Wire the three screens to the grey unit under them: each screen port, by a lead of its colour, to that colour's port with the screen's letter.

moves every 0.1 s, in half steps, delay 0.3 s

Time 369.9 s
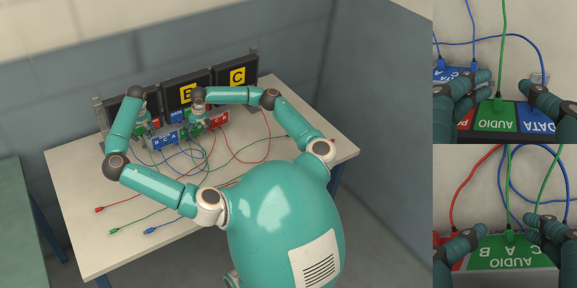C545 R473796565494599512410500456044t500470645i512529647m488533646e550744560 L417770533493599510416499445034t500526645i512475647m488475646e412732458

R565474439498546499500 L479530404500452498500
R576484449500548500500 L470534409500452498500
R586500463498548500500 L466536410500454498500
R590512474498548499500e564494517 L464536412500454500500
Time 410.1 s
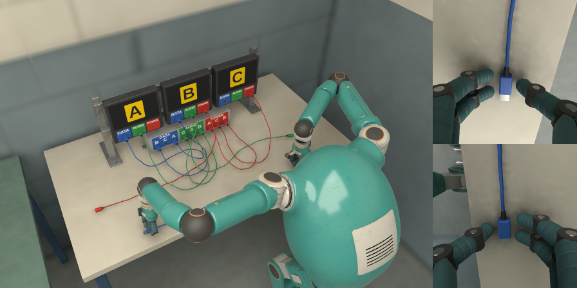C545 R584813530508599507445499583024t500479645i512521647m488519647e624742584 L429813452490599496547501412024t500521646i512480647m488481647e480730400

Rt500505500i500494500m500494500 Lt500494500i500506500m500506500
Rt500499500m500499499 Lt500500499m500501500
Rt500499500i500495500 Lt500500499i500506500m500500499
Rt500502499i500499499m500496498 Lt500494498i500503499m500506498
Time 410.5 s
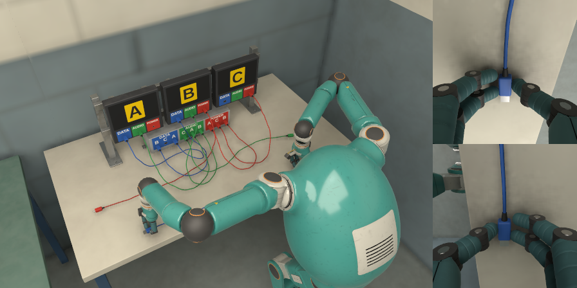C545 R584813530507599507445498583014t500484646i512517647m488514647e624742584 L429813453489599497547502412014t500516646i512484647m488486647e480730400

Rt500509497i500496498m500493498 Lt500488496i500506497m500510496
R500498500500496498500t500515494i500492496m500489496 L503500495498502499500t500482493i500510495m500514495
R491474504500488498500t500521491i500486495m500484494 L504478501498510499500t500478489i500516493m500518492
R479446513500478500500t500522490i500484494m500482493 L506452515500520500500i500516493m500519492e508504490
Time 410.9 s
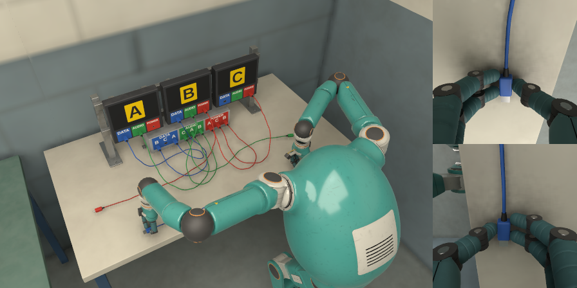C545 R584813530507599507445498583013t500483646i512514647m488513647e624742584 L429813453489599497547502412013t500516646i512486647m488487647e480730400

R462428532500468500500t500518492i500486495m500483494 L519440545500532500500t500479490
R450422547500460498500t500514494i500489496m500486495 L530444571500542500500
R442434551500456498500 L531458579500546500500t500485493i500512495m500514494
R447454546500458500500m500486494e499482496 L528474565500542500500t500486494i500512496
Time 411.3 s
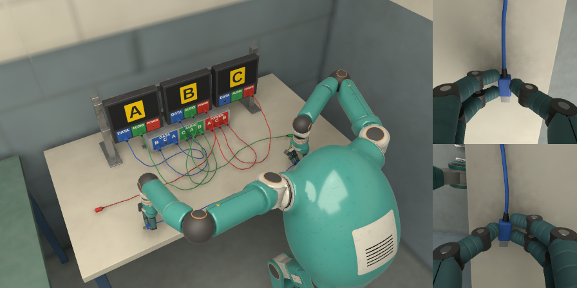C545 R581806532507599508435498576010t500486645i512514646m488512647e625739584 L430806455489599498538502407010t500514645i512486646m488487647e481731399

R467476526500474500500e497488497 L518488539500526500500
R490494509
hold
R500498500
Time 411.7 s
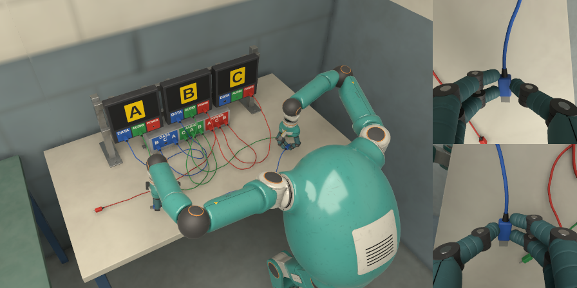C545 R569793542505599510415499553010t500486645i512514646m488512647e625733583 L436798470489599501506502400010t500514645i512486646m488487647e478731403

B501501500
B508505500
L498500500 B521512500
B534520500
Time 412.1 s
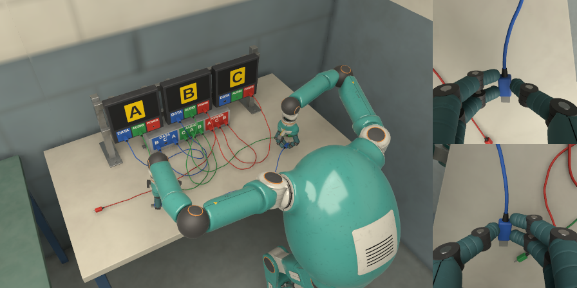C545 R569793543505599510415499552010t500486645i512514646m488512647e625732582 L437798470489599501505502400011t500514645i512486647m488487647e477731404

B541524500
B540524500
B532519500
B519511500
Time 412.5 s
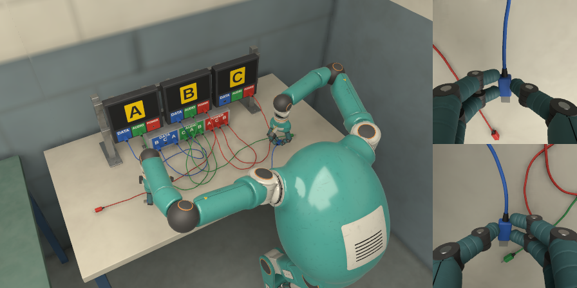C545 R558793549505599510415499552010t500486645i512514646m488512647e617732587 L426798477489599501505502400011t500514645i512486647m488487647e469731409

hold
hold
hold
hold
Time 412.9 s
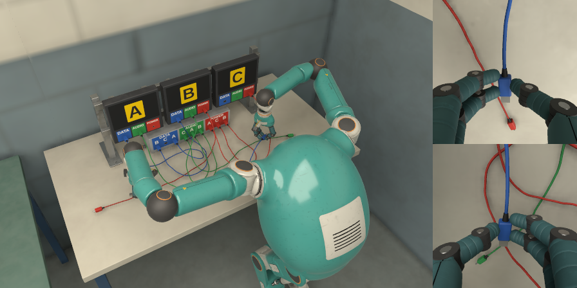C545 R545793557506599510415500552010t500486645i512514646m488512647e603732596 L413798485489599501505501400011t500514645i512486647m488487647e455731417

hold
hold
hold
R491492504500482500500 L517492519500518500500
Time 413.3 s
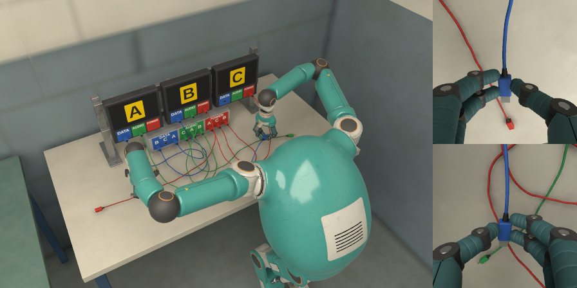C545 R547793556505599510415499552010t500486645i512514646m488512647e603732596 L415798484489599501505502400011t500514645i512486647m488487647e455731417

R478484511500464502500 L535486541500538500500
R469478518500456502500 L551480560502546500500
R463472519500456502500 L563474571502546500500
R456466523500456502500 L570472578500544500500
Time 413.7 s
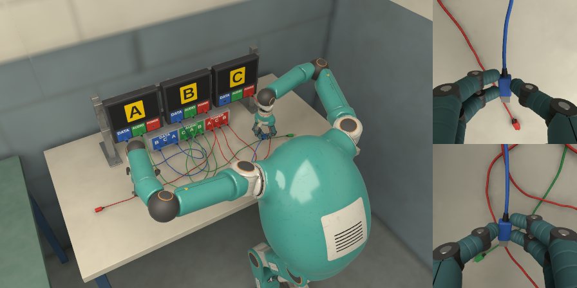C545 R545792557504599510410499544010t500486645i512514646m488512647e603732596 L417797487489599502496502400011t500514645i512486647m488487647e455731417

R453464528502456501500 L571472582500544500500
R450464533502456501500 L570472584501544498500
R449466535500458500500 L566476587501544498500
R448470539500458502500e484494494 L557492593502544500500
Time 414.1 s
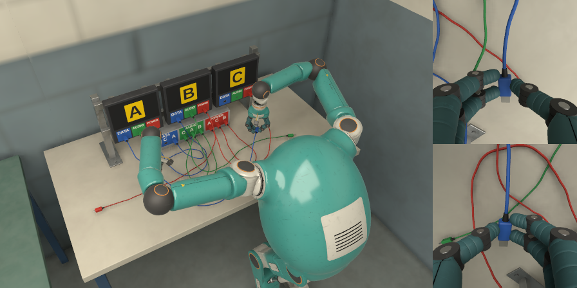C545 R536785562499599512401498512010t500486645i512514646m488512647e601732595 L431791503490599506462502408011t500514645i512486647m488487647e450731424

R449476543500456502500 L542510599502544500500
R452482547502456501500 L520532600500544500500
R454486548500456502500 L499550597500544500500e480512589
R458492549500456502500 L484560586502544500500t500484493i500513494
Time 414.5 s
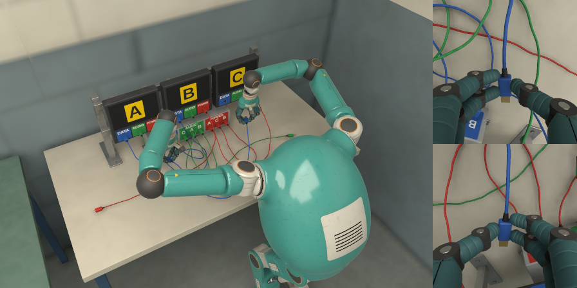C545 R525778570495599511402497479010t500486645i512514646m488512647e596731594 L445788523493599510433503426010t500514645i512486647m488487647e443732440

R464496546502460501500 L477560574504542499500t500482492i500515493m500516493
R469500541502474501500 L478552555502526500500t500480491i500516493m500518493
R474500537500488502500 L483538539502510500500t500479490i500517493m500518492
R487500522 L491520521t500482492i500515494m500516493
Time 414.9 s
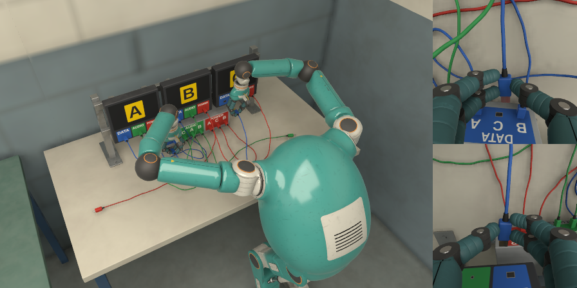C545 R515775580491599509414497449010t500486645i512514646m488512647e592732593 L445799543497599512412503452010t500514645i512486646m488487647e438735460

R496500507 Lt500486494i500512495m500513495
L500498498500500502500
Lt500485494
L500500500
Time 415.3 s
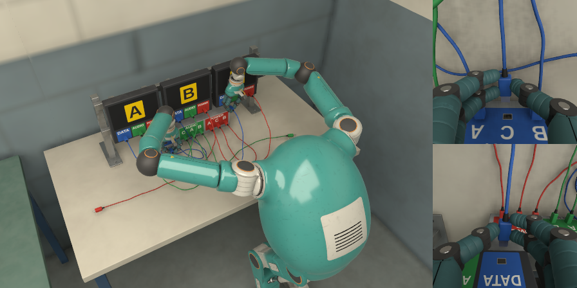C545 R511775587490599509419497442010t500486645i512514646m488512647e589734592 L442806551499599513409504460010t500514645i512486646m488488647e437739469

R500500502
R497500511 L494500510
R491500521 L488500519500498502500
R486500526498502500500 L485502524
R486500526 L485502524
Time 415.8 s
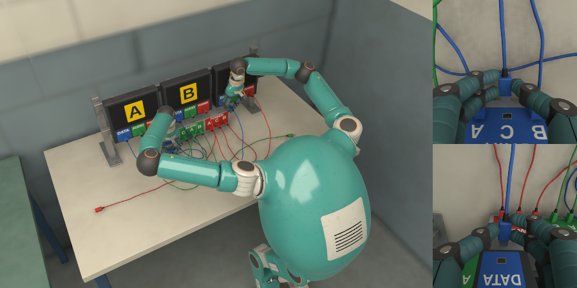C545 R511775587490599509419497442010t500486645i512514646m488512647e589734592 L441805550498599513408503460011t500514646i512486646m488488647e437739469

R488500519 L489500521
R492500516 L492498516
R493500514 L493500514
R495500512e497496497 L495502512
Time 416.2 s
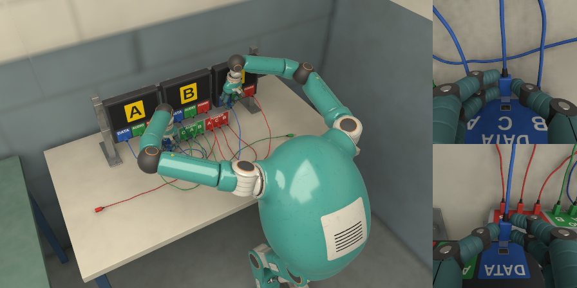C545 R508775592490599508418496443010t500486645i512514646m488512647e587734591 L439806555497599513409503459011t500514646i512486646m488488647e437740473

R498500509e500492498 L496502507
Rt500515493i500487495m500485493 L497500505502500501500t500483493i500513495m500515494
Rt500517492i500486494m500483492 Lt500481491i500515494m500517493
Rt500519491i500484494m500482492 Lt500479490i500517493m500518492
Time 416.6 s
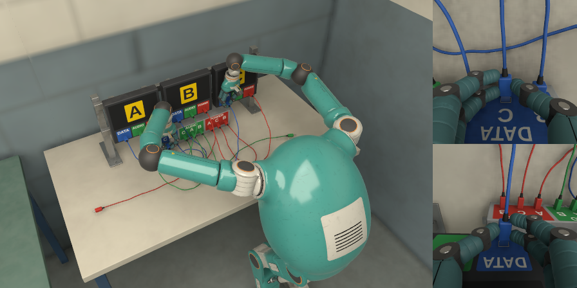C545 R506775595490599508418496442010t500486645i512514646m488512647e586734591 L437806558497599512409503459011t500514646i512486646m488488647e438741476

Rt500520490i500484493m500481491
R498502507t500524487i500481491m500478489 L497500505t500475487i500520491m500521490
R497502513t500532480i500474487m500471484 L495502512t500467480i500527486m500528485
R495504520t500533479i500473486m500470483 L492502516t500466478i500528485m500529484
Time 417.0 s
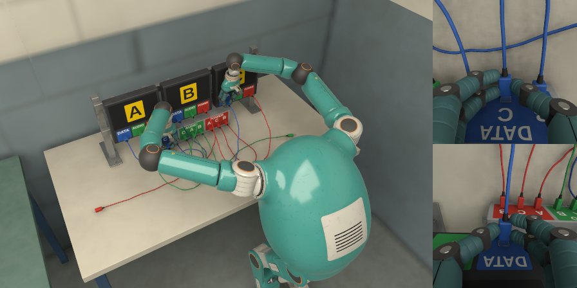C545 R506775595490599508419496442010t500486645i512514646m488512647e586734590 L437806558497599513409503459010t500514645i512486646m488488647e438741476

R494504524t500533479i500472486 L491504521m500530484
R494504526 L490504525
R493506531 L488504528
R491508533502502501500 L486506528
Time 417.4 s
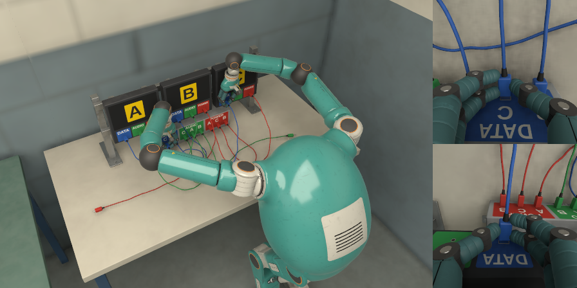C545 R506776596490599508419496442009t500487645i512514646m488512647e585734590 L436806559497599513409503459009t500513645i512486646m488488647e438741477

L489506523
hold
hold
hold
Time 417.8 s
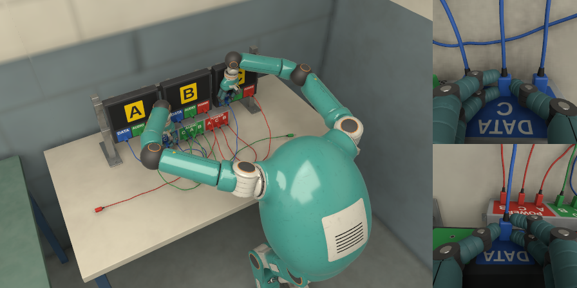C545 R505776597489599508419496441009t500487644i512514646m488512647e584734590 L436806560497599512409503459009t500513645i512486646m488488647e438742480

R497502515t500518491i500485494m500484493 L495504514t500481491i500515494m500516493
R498500507t500499500i500499500m500499500 L497502505t500499500i500501500m500501500
R499500504t500499500i500501500m500501500 L499500502t500501500i500499500m500499500
R502496500t500498500i500503500m500502500 L500496500t500502500i500497500m500497500
R510482489t500497500i500503500m500503500 L503484495t500503500i500497500m500497500
R519468475500502500500t500492500i500507500m500509499 L508468484500498500500t500508500i500492500m500490500
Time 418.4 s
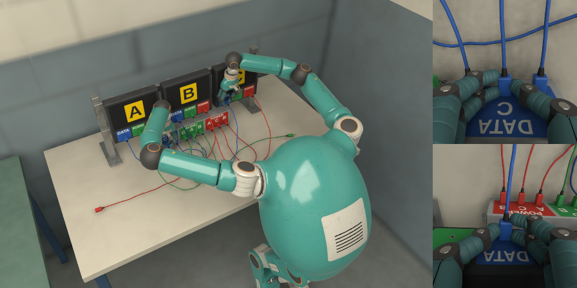C545 R505776597489599508419496442010t500486645i512514647m488513647e585734590 L436806560497599513409502459011t500514645i512486646m488487647e438742479

R532476455500514498500t500487500i500511500m500515499 L519458458500492500500t500513500i500488500m500486499
R542492443500528498500m500512499 L526456436500486500500i500491500m500489499e500470442
R545500440500538500500m500507500e533484509 L531456423500476500500t500506500
R546504444498544500500m500502500 L535456413498466499500t500502500i500498500m500498500
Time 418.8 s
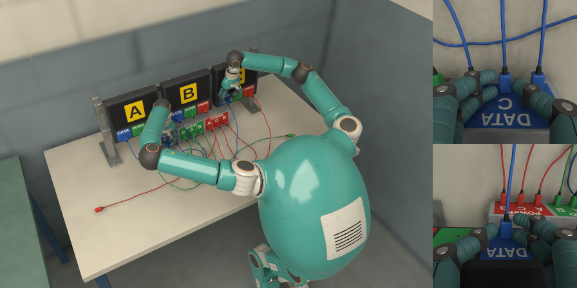C545 R507772595489599509418496443019t500482645i512519647m488517647e586732590 L437802559497599513409503459019t500518645i512482647m488483647e438740476

R550508453498548499500 L534456410498462499500
R557514462498550499500t500500501 L525458408498460499500
R559520473498550499500 L498468408500460498500
R562524483498548499500 L468482411500462498500
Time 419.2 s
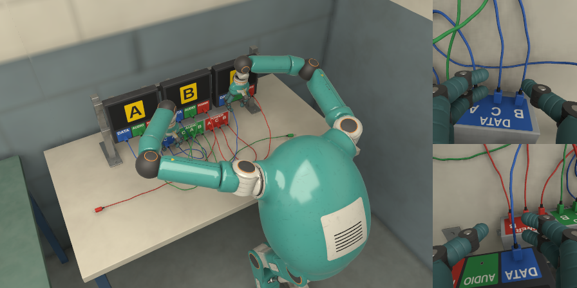C545 R517771582491599511406496466039t500471645i512528647m488528647e593729592 L443792542494599513418503443039t500529645i512473647m488472646e438734461

R563526495500548498500 L440498424498462499500
R563528503500548498500 L421510437498462499500
R563532507498548499500 L413516445498462499500
R564532509498550499500 L411516445498462500500
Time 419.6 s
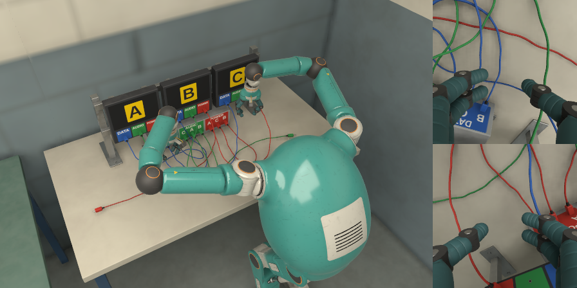C545 R530775576496599512400496503040t500471646i512528647m488528647e602729595 L443785522492599511438503421040t500529646i512472647m488472647e442732442

R562530510498550499500e557500505 L411516445498460500500
R562530510500548498500e554504503 L411518445500460500500
R562530510500548500500e556506501 L411518447500462500500
R562530510500548500500 L413516447498462500500
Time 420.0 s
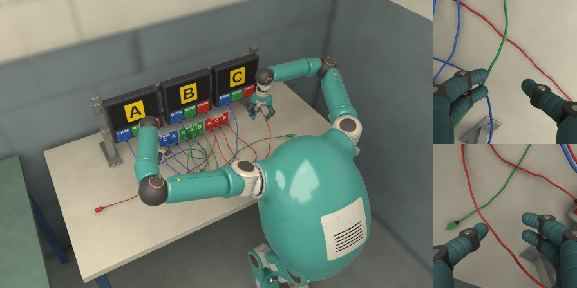C545 R544782577501599512408496539040t500471646i512528647m488528647e613731597 L424788509490599507464503407040t500529646i512472647m488472647e446732432

R562530510498548500500 L413516447498462500500e497506503
R562532510498548499500 L411518447500462500500e494510508
R560532510500548498500 L411516447500462502500
R558532509500548498500 L413520447498462500500
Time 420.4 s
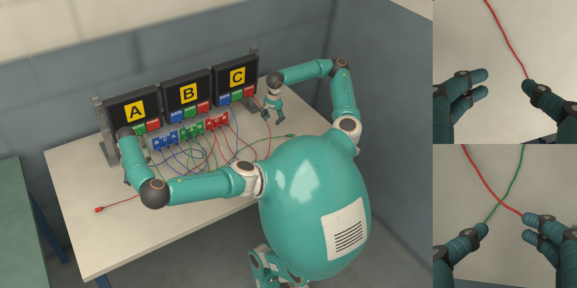C545 R558788579505599510428496570040t500471646i512528647m488528647e626732597 L405792497490599503493503400040t500529646i512472647m488472647e447731429

R551534506498548499500 L421526453498462500500
R543534506500546500500 L430532459498464500500
R532534507500536500500 L449534469500472502500
R524530505500526500500 L469532481500482502500
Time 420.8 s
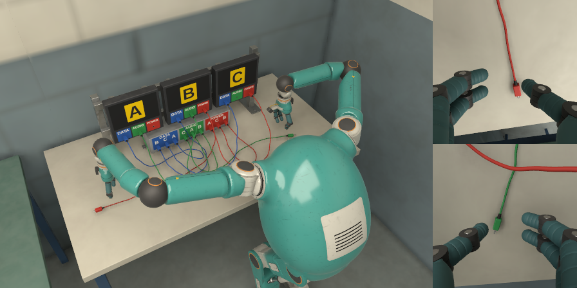C545 R572796581509599507459498591040t500471646i512528647m488528647e639735596 L385796485490600500522502403040t500529646i512472647m488472647e445733433

R515518501 L486518491
L495506497498498500500
R500500502500500500500 L500500500
hold
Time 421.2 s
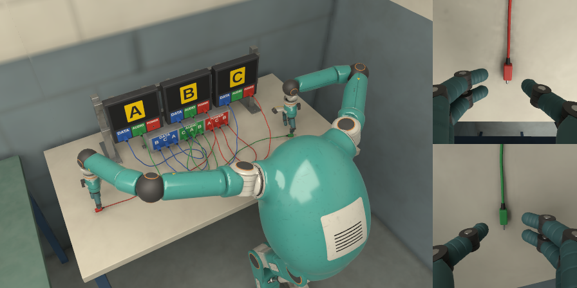C545 R579803582510599504486498599040t500471646i512528647m488528647e647738594 L374803478490600498543502410040t500529646i512472647m488472647e442735439

hold
hold
R500516500t500506500i500495500m500495500 L504516499t500495500i500505500m500505500
R500534500 L506532499500498500500
